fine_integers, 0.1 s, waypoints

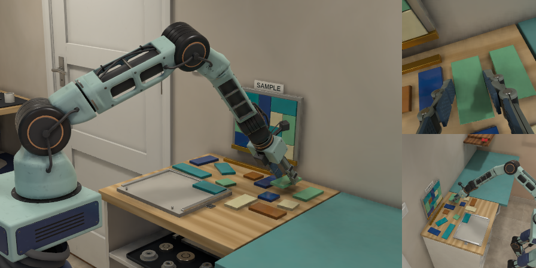R 782 -141 53, 66 -3 -75, -5 -100 0, 48. Base. Camera -573 -982 640, 72 63 -28, 66 -75 2
78235,-14142,5308,29220,-801,11060,4799,0,0,0

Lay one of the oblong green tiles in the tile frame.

75749,-12374,6537,29250,-766,10941,3855,7,-32,3
